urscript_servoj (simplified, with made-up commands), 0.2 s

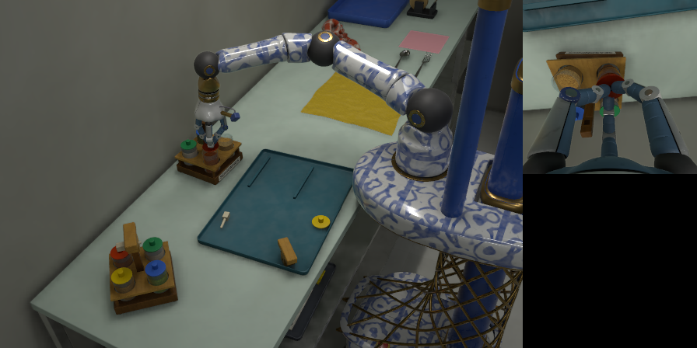R joints -161 -76 -101 64 -72 82 -15, 656 141 956, 5 8 -100, 53 85 9, 6, tips 0 -8 143, 12 5 144, -12 4 144. Torso joints 578. Base. Camera -196 1207 1927, 42 -65 -63, -87 -49 -7
servoj([-2.8098, -1.3264, -1.7545, 1.1132, -1.2515, 1.4280, -0.2657])
rq_move(245)
set_thumb([0.000, -0.008, 0.143])
set_index([0.012, 0.005, 0.144])
set_middle([-0.012, 0.004, 0.144])
set_torso([0.578])
set_base([0.000, 0.000, 0.0000])

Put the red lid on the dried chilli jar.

servoj([-2.8355, -1.3104, -1.8128, 1.0765, -1.2057, 1.3990, -0.2842])
rq_move(237)
set_thumb([0.000, 0.002, 0.137])
set_index([-0.017, -0.005, 0.124])
set_middle([0.017, -0.005, 0.124])
set_base([0.000, 0.000, -0.0001])
